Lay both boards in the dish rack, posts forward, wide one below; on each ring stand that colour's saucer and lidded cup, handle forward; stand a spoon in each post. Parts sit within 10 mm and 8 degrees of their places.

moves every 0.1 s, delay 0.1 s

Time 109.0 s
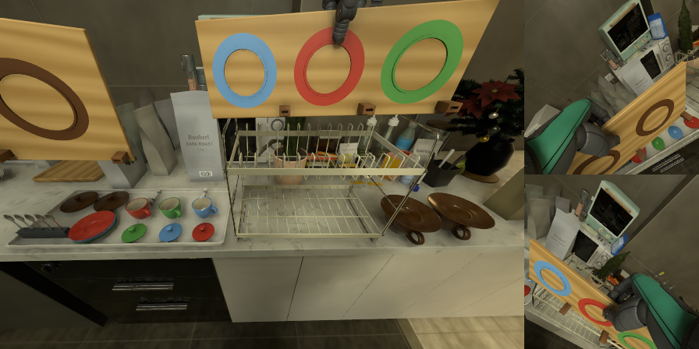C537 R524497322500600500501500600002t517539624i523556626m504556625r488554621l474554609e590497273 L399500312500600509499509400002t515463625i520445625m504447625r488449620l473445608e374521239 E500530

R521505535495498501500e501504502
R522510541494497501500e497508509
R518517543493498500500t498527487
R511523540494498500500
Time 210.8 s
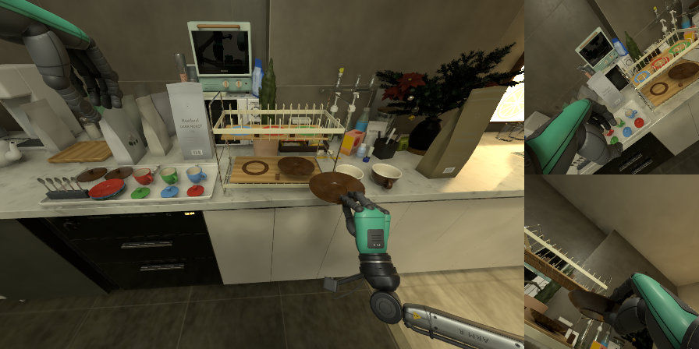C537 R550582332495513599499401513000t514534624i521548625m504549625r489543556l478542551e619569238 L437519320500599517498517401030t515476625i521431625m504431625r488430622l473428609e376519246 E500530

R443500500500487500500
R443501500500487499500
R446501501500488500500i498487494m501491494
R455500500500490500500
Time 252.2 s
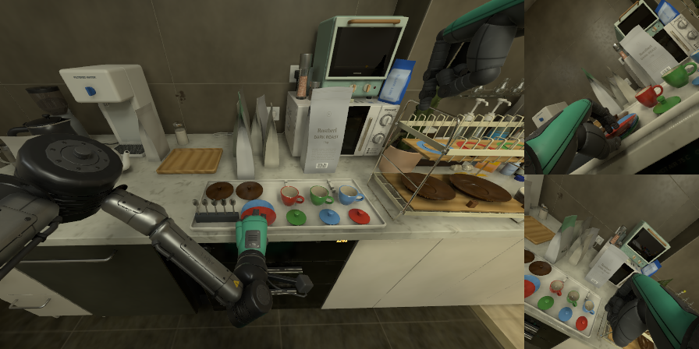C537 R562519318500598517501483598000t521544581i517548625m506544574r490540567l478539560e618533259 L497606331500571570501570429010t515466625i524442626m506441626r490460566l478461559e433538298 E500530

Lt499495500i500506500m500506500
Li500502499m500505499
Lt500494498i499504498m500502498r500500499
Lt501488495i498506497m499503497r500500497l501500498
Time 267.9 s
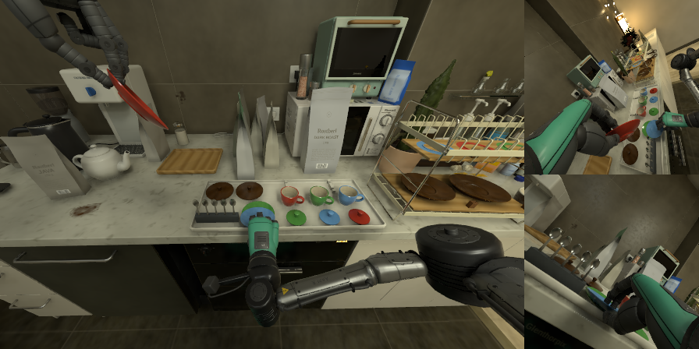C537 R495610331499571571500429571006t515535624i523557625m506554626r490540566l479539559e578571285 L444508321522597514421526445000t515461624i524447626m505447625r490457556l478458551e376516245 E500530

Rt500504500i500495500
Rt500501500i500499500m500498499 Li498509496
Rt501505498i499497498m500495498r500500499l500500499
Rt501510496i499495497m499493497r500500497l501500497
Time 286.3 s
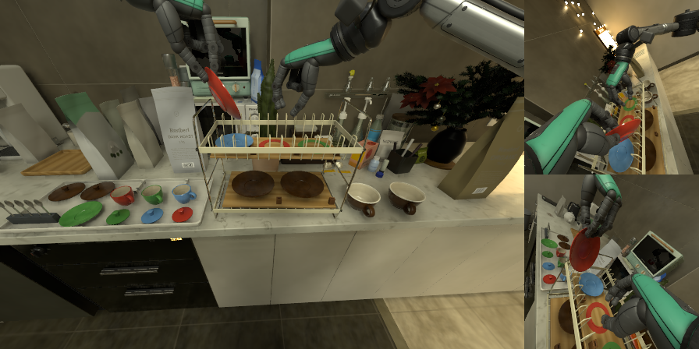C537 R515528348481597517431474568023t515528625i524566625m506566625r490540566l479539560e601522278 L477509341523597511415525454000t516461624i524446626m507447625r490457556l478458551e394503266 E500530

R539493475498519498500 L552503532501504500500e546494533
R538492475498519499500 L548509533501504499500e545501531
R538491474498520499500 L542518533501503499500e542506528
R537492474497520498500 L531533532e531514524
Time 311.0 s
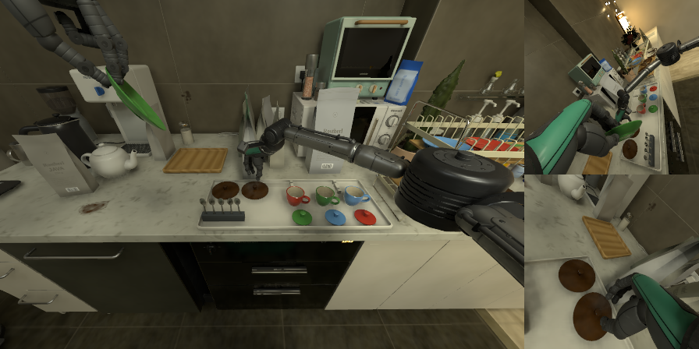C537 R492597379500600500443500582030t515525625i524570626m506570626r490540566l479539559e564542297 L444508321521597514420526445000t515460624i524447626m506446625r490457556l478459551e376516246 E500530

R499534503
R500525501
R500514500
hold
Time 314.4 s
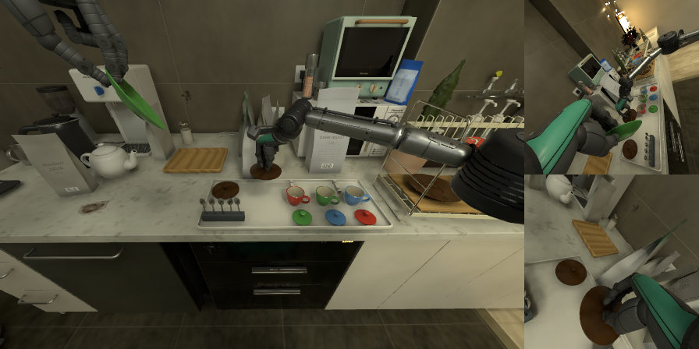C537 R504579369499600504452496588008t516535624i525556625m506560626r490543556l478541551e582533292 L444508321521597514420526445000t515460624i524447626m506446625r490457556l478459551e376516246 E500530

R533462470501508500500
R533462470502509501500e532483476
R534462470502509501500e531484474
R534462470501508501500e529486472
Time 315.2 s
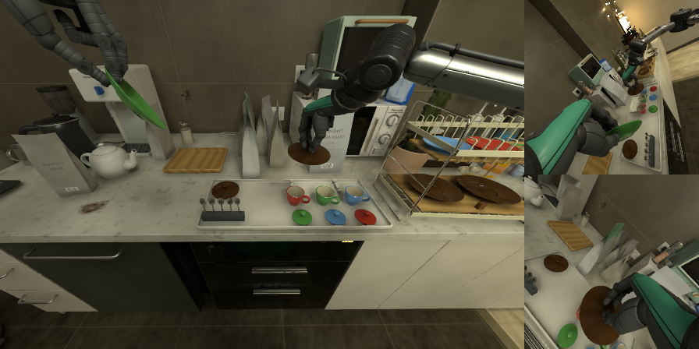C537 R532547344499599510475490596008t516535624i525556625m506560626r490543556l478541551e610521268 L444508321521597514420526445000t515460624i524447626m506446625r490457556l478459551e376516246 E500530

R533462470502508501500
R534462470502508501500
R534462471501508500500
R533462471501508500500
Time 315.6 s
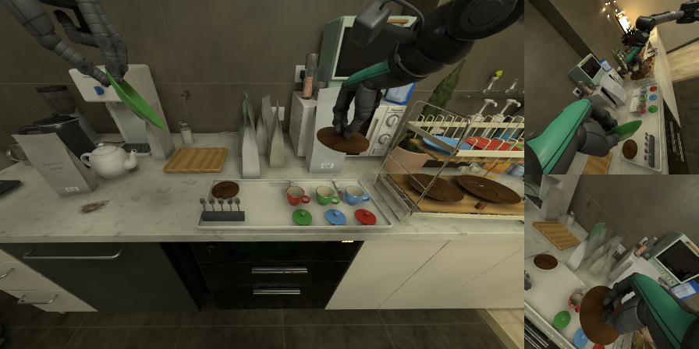C537 R544534334498599514485486598008t516535624i525556625m506560626r490543556l478541551e615521260 L444508321521597514420526445000t515460624i524447626m506446625r490457556l478459551e376516246 E500530

R533462471501508500500
R532463472501508501500e510496476
R526469477501507501500
R519477483501505500500
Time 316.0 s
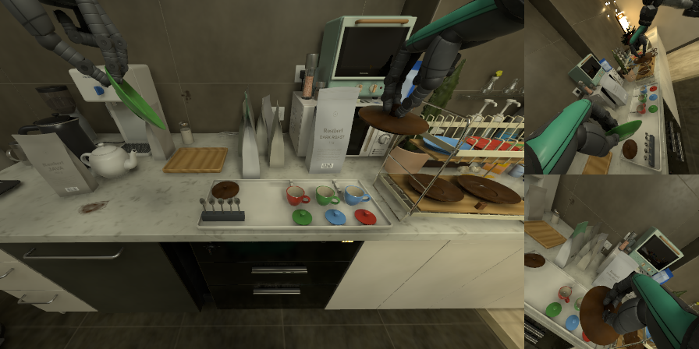C537 R557520323499599516496484599008t516535624i525556625m506560626r490543556l478541551e620520250 L444508321521597514420526445000t515460624i524447626m506446625r490457556l478459551e376516246 E500530

R510489491
R504495497
hold
hold
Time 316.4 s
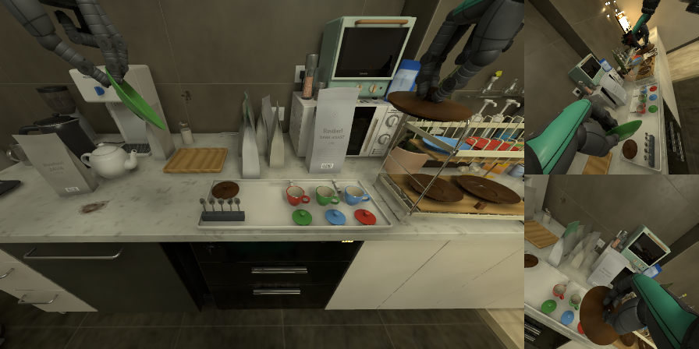C537 R562514318500598517501483598008t516535624i525556625m506560626r490543556l478541551e621519247 L444508321521597514420526445000t515460624i524447626m506446625r490457556l478459551e376516246 E500530

hold
B500498500
B500495500
B500489499
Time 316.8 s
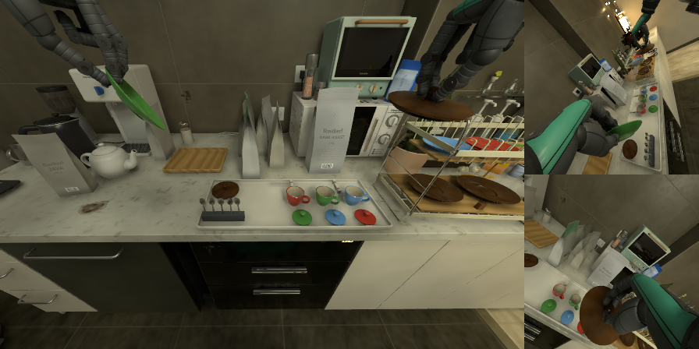C537 R562514318500599517501483599008t516535624i525556625m506560626r490543556l478541551e621519247 L444508321521597514420526445000t515460624i524447626m506446625r490457556l478459551e377516246 E500530

B500483499
B500476499
B500470499
B500464498
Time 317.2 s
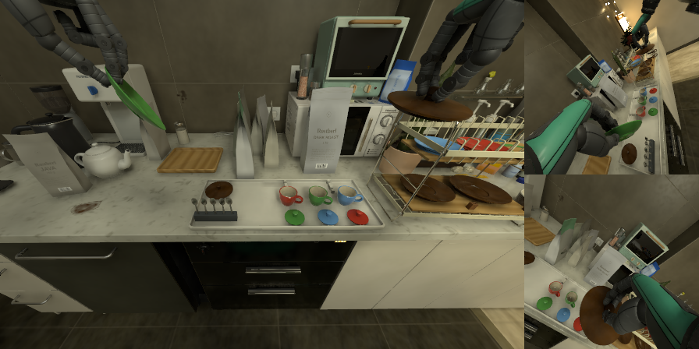C537 R562514318500599517501483599008t516535624i525556625m506560626r490543556l478541551e619519247 L444508321522597514420526445000t515460624i524447626m506446625r490457556l478459551e375516246 E500530

B499460498
B499455498
B499451498
B500446498
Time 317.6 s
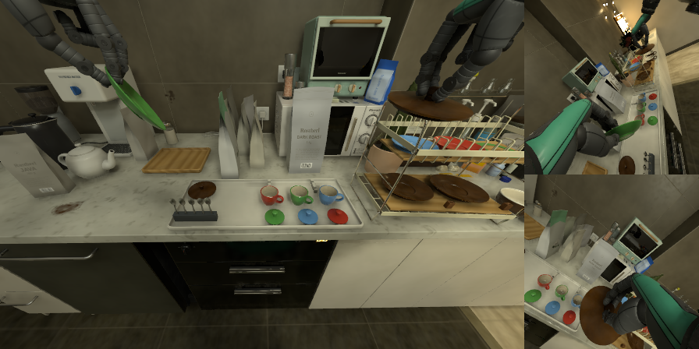C537 R562514318500599517501483599008t516535624i525556625m506560626r490543556l478541551e618519247 L444508321522597514420526445000t515460624i524447626m506446625r490457556l478459551e374516246 E500530

B500443497
B500439497
B499437497
B499435497
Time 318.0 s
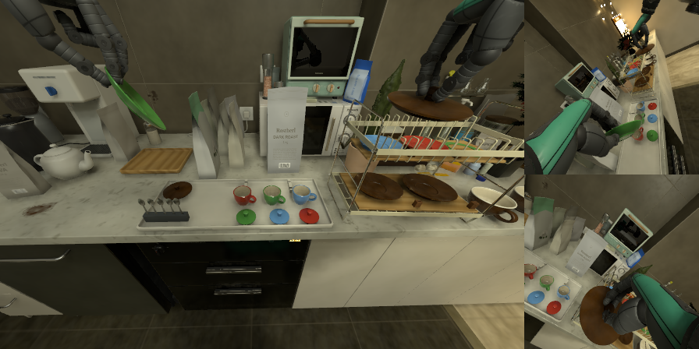C537 R562514318500599517501483599008t516535624i525556625m506560626r490543556l478541551e617519247 L444508321521597514420526445000t515460624i524447626m506446625r490457556l478459551e373516245 E500530

B499434497
B500432497
B500432497
B499432497
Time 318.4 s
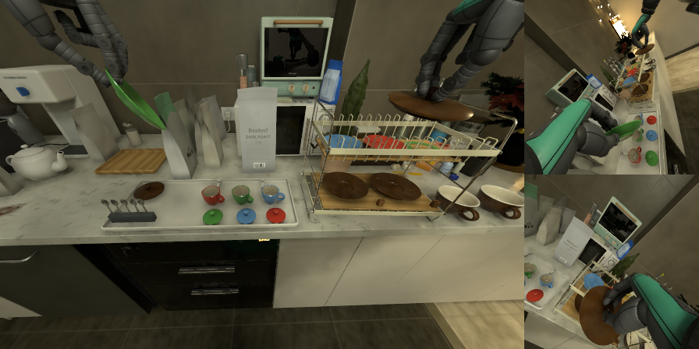C537 R562514318500599517501483599008t516535624i525556625m506560626r490543556l478541551e617519248 L444508321521597514420526445000t515460624i524447626m506446625r490457556l478459551e373516246 E500530

Rt500518494i497491497 B499434497
B499435497
B500437497
B499439497
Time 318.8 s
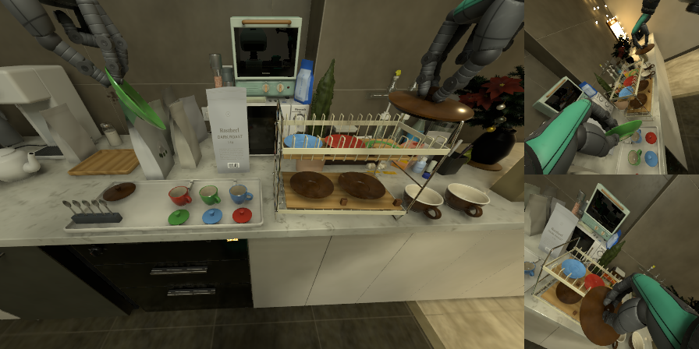C537 R562514318500599517501483599008t515534624i524556625m506559626r490543556l478541551e617519248 L444508321521597514420526445000t515460624i524447626m506446625r490457556l478459551e373516246 E500530

B499443497
B499446498
B500450498
Lt503490497i498509496m499507496 B500455498
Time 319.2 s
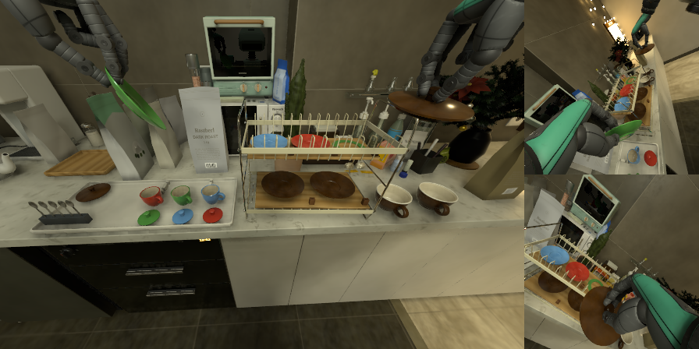C537 R562514318500599517501483599009t515534624i524556625m506559626r490543556l478541551e617519247 L444508321521597514420525445000t515460624i524447626m506446625r490457556l478459551e373516246 E500530

B500460498
B500465498
B500470499
B500477499
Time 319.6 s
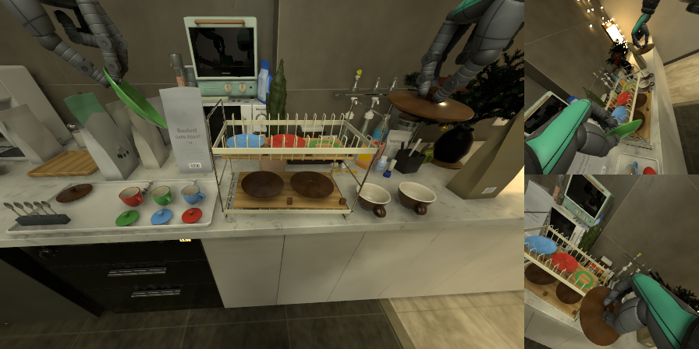C537 R562514318500599517501483599009t515534624i524556625m506559626r490543556l478541551e618519247 L444508321521597514420525445000t515461624i525448625m506446625r490457556l478459551e375516246 E500530

B500483499
B500489499
hold
hold
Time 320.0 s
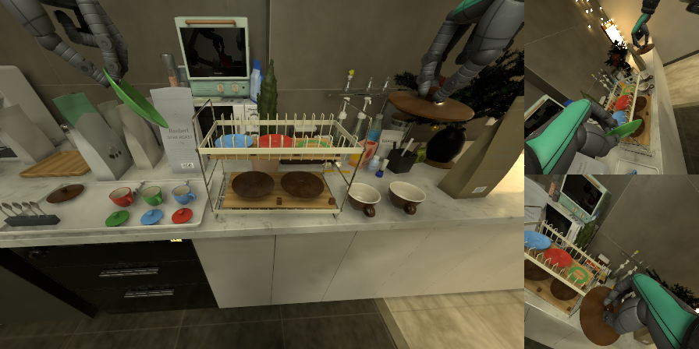C537 R562514318500599517501483599009t515534624i524556625m506559626r490543556l478541551e620519247 L444508321521597514420525445000t515461624i525448625m506446625r490457556l478459551e376516246 E500530

hold
L512499505
L529499511500502499500
L545499516501503500500
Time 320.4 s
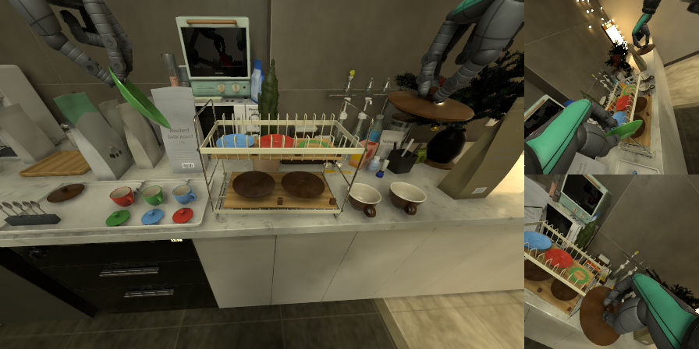C537 R562514318500599517501483599009t515534624i524556625m506559626r490543556l478541551e621519247 L448508322522597514420526445000t515461624i525448625m506446625r490457556l478459551e378515247 E500530

L550499519501503499500e519479524
L552499520501502499500e522478525
L551499520501502499500e525479526
L551499520501503499500t502488496i497507497m500506497e528481527
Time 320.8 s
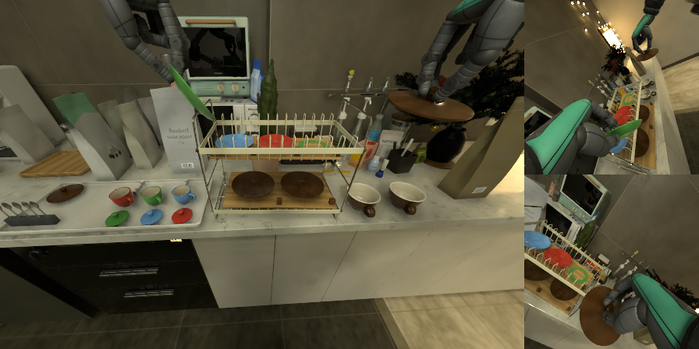C537 R562514318500599517501483599009t515534624i524556625m506559626r490543556l478541551e620519247 L467508330522596514418526449000t515461624i525448625m506446624r490457556l478459551e384507256 E500530

L551499520501503498500e530483527
L552499521501503498500e532486527
L552498521e535488527
L552499520501502499500e539489527
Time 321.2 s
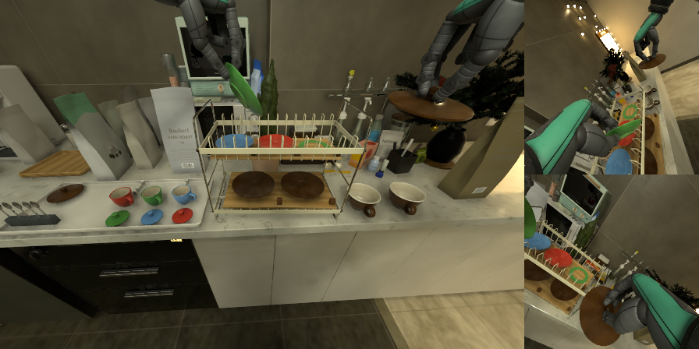C537 R562514318500599517501483599009t515534624i524556625m506559626r490543556l478541551e620519247 L488508338525596513416528453000t515461624i524448625m506446625r490457556l478459551e397500267 E500530

L552499520502503499500e541491525
L552499520502503499500e543494524
L551498521502503498500e546496523
L551498521501502498500
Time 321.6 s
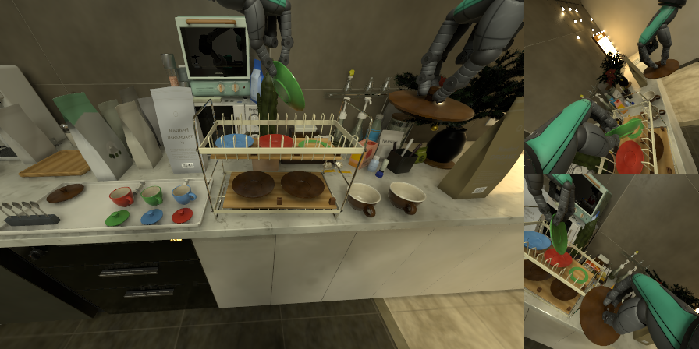C537 R562514318500599517501483599009t515534624i524556625m506559626r490543556l478541551e620519247 L509508346526596513415529456000t515461624i524448625m506446625r490457556l478459551e413497277 E500530

L550500521501502498500
L546510523501502499500
L539521526
L527533528501501499500
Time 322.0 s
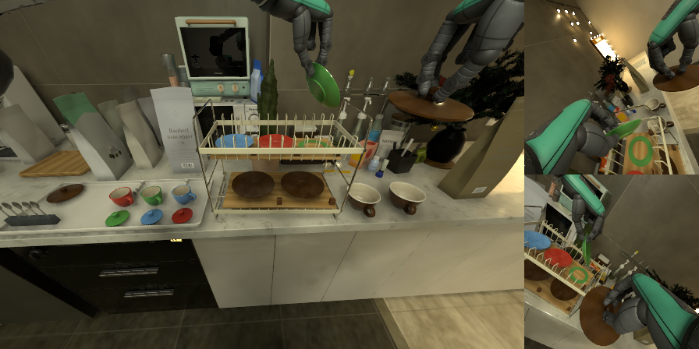C537 R562514318500599517501483599009t515534624i524556625m506559626r490543556l478541551e620519247 L528510355527595512414530459000t515461624i524448625m506446625r490457556l478459551e433498286 E500530

L517539526e521521513
L508536522e513516509
L505525515e509513506
L503512507
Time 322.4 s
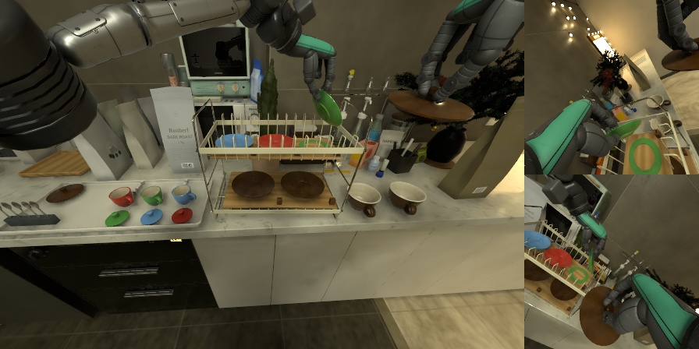C537 R562514318500599517501483599009t515534624i524556625m506559626r490543556l478541551e620519247 L535524364528595512414531460000t515461624i524448625m506446625r490457556l478459551e444506291 E500530

hold
hold
L499499499
hold
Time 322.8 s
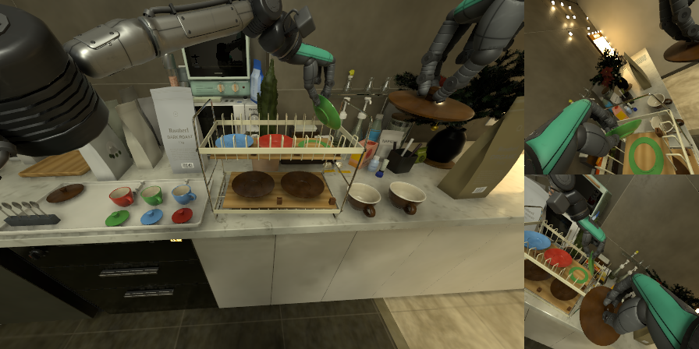C537 R562514318500599517501483599009t515534624i524556625m506559626r490543556l478541551e620519247 L536526365528595513414531460000t515461624i524448625m506446625r490457556l478459551e445508292 E500530

hold
hold
L502513500
L504526501
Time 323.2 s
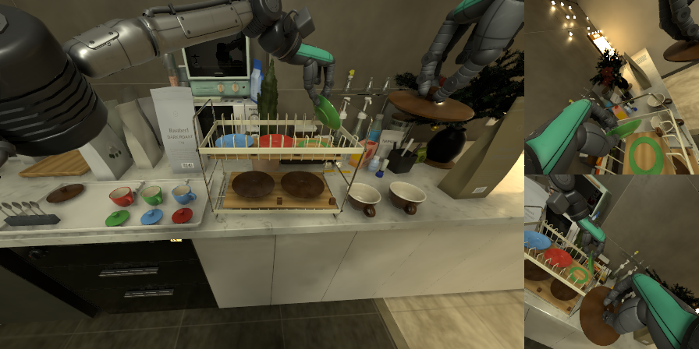C537 R562514318500599517501483599009t515534624i524556625m506559626r490543556l478541551e620519247 L536527365528595513414531460000t515461624i524448625m506446625r490457556l478459551e445508292 E500530

L503534500500500501500
L499531499
L494527496e484505501
L489522494e481502500
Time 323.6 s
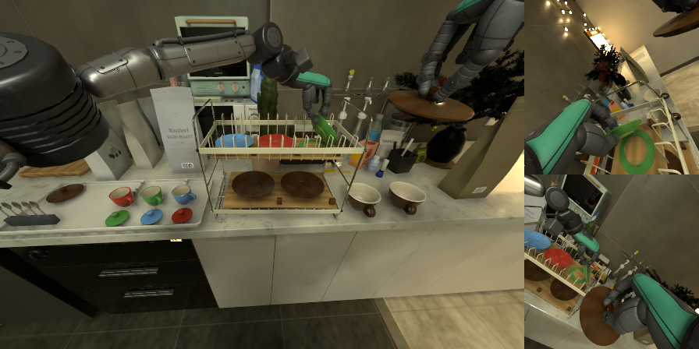C537 R562514318500599517501483599009t515534624i524556625m506559626r490543556l478541551e620519247 L537540365527595513414530460000t515461624i523448625m506446625r490457556l478459551e443512294 E500530

L488519493e481501499
L489517494
L493510496
Lt502486495i499506498m500504498
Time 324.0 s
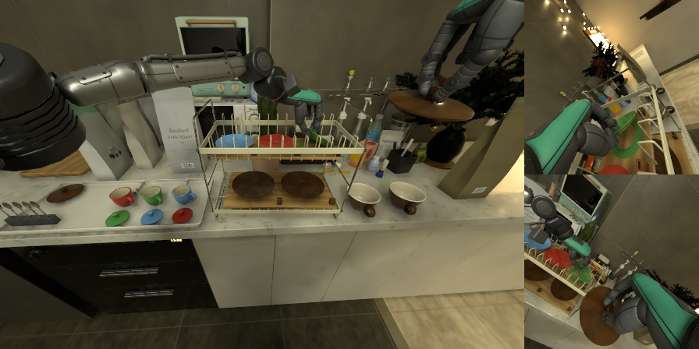C537 R562514318500599517501483599009t515534624i524556625m506559626r490543556l478541551e620519247 L532547364528595513414531460000t515463624i523448625m506447624r490457556l478459551e435513294 E500530

hold
hold
L500500500
hold
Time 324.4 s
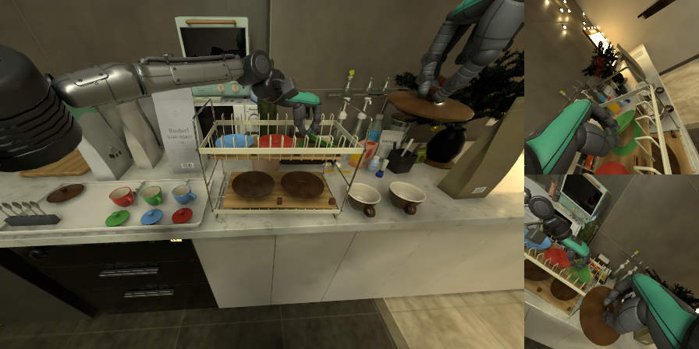C537 R562514318500599517501483599009t515534624i524556625m506559626r490543556l478541551e620519247 L532547363528595513414531460000t515463625i524448625m506447624r490457556l478459551e434514294 E500530

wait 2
L497505498
L495511496499500500500
L493515496
L494514497
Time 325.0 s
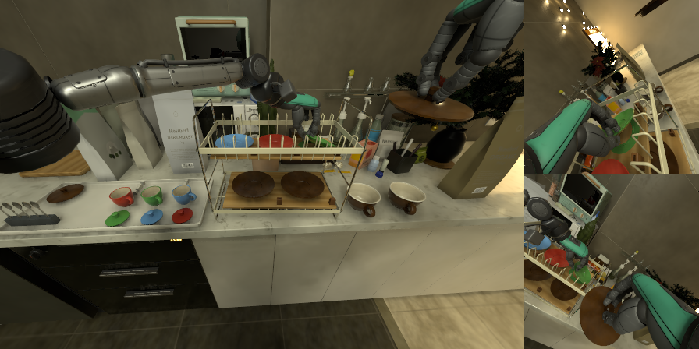C537 R562514318500599517501483599009t515534624i524556625m506559626r490543556l478541551e620519247 L531549363528595513414531460002t516463625i524448625m506447624r490457556l478459551e432514294 E500530

L496509498t500484494m500503499
Lt501482494i498508497m499505498
hold
hold
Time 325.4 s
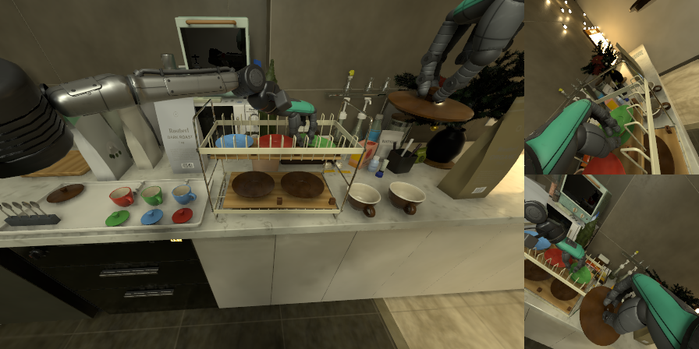C537 R562514318500599517501483599009t515534624i524556625m506559626r490543556l478541551e620519247 L530552362529595513414532460005t516466625i524447626m506446624r490457556l478459551e430516294 E500530

hold
L498504500t501484495i498506498m500504499l500500501
Lt500493497i499498499m500498500r500500503
L497503500t500502499i501491500m500492502r500502508l501502505
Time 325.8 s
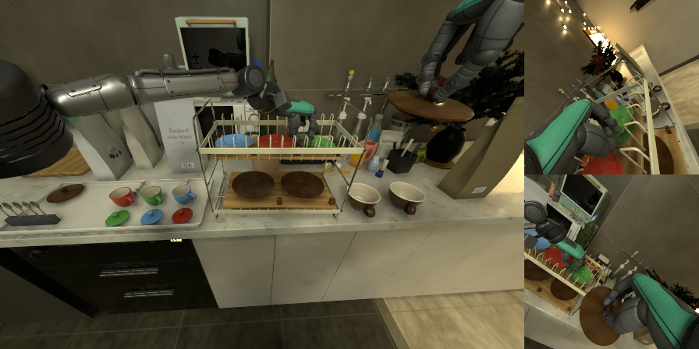C537 R562514318500599517501483599009t515534624i524556625m506559626r490543556l478541551e620519247 L529552362529595513414532460006t515466625i524447626m506445624r490457557l478459551e430516294 E500530

L498502499t500506499i500487500m500490501r500501506l501502507
L499501499t500507500i501489500m500490502r500501503
L499499499i499495500m500495500r500500502l500500504
L499499499m500499500r500500502
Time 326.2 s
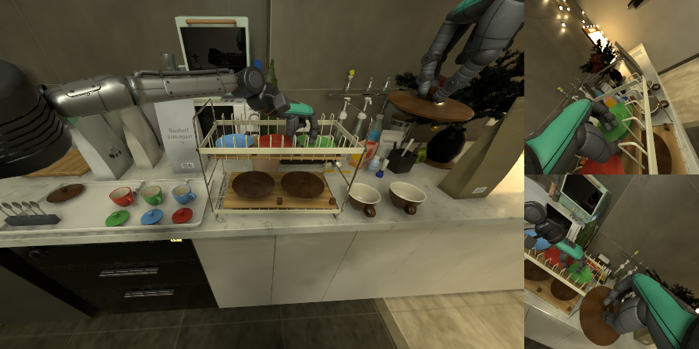C537 R562514318500599517501483599009t515534624i524556625m506559626r490543556l478541551e620519247 L529553362528595512414530460024t515473625i524434625m506434625r490459563l479461558e430516293 E500530

L498499499r500500502
hold
Lt500499500r500501501
hold
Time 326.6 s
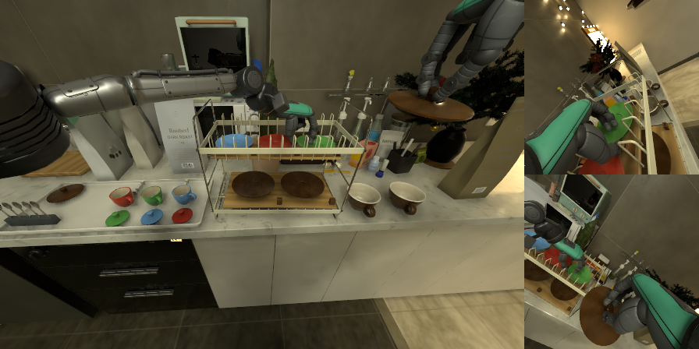C537 R562514318500599517501483599009t515534624i524556625m506559626r490543556l478541551e620519247 L528553361528595512414530460024t515473625i523434626m506434625r490459566l479461560e429516293 E500530

Lt500499500
hold
Ri498492497m500488494 L499493499500500501500
L496482498498500504500
L495466498498500504500e507483495
L497454499499500503500e511478493
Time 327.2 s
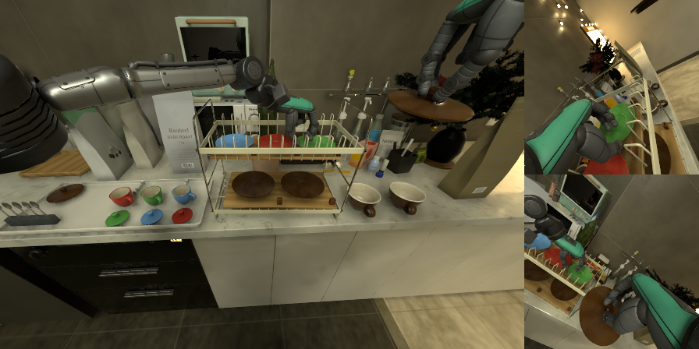C537 R562514318500599517501483599009t515534625i524556625m507559626r490543556l478541551e620519247 L527549361525596511413527459023t515472625i523434626m506434625r490460566l479461560e430514293 E500530

L500451499
L500459499
L500474500
hold
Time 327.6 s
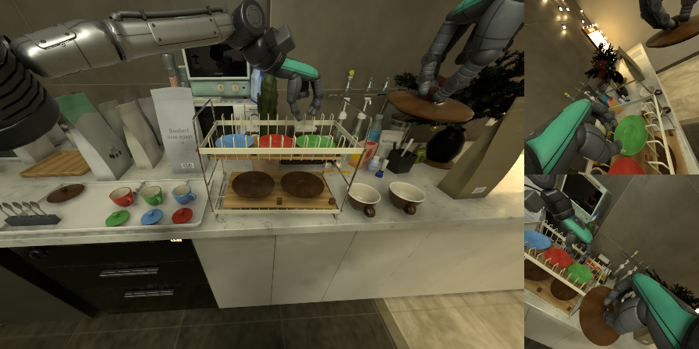C537 R562514318500599517501483599009t515534625i524556625m507559626r490543556l478541551e620519247 L527532361523597511412526459023t515472625i523434626m506434625r490460566l479461560e434507291 E500530

hold
hold
hold
L500499499
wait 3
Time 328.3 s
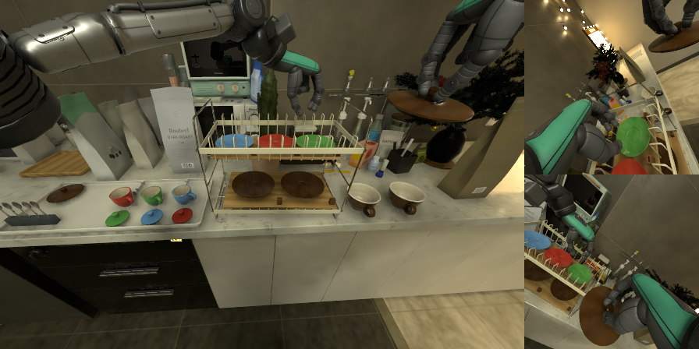C537 R562514318500599517501483599009t515534625i524556625m507559626r490543556l478541551e620519247 L527530361523597511412526459023t515472625i523434626m506434625r490460566l479461560e435506290 E500530

B501498500
Rt502520493i498493497 B505491501
B511479502
B516470503
B517470503
